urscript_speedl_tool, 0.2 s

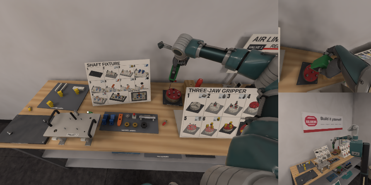R 221 413 577, 1 100 0, 47 0 88, 36, tips 15 20 124, 24 70 125, 5 70 126, -10 43 56, -22 42 51. Base. Head -20 47. Camera 663, 0 73 68, 100 0 0

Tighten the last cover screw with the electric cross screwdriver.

speedl(in_tool([0.000, 0.000, -0.005, 0.01, 0.00, 0.22]), a=5)
rq_move(201)
set_thumb([0.000, 0.000, 0.000])
set_index([0.000, 0.000, 0.000])
set_middle([0.000, 0.000, 0.000])
set_ring([0.000, 0.000, 0.000])
set_little([0.000, 0.000, 0.000])
set_base([0.000, 0.000, 0.00])
set_head([0.00, 0.00])
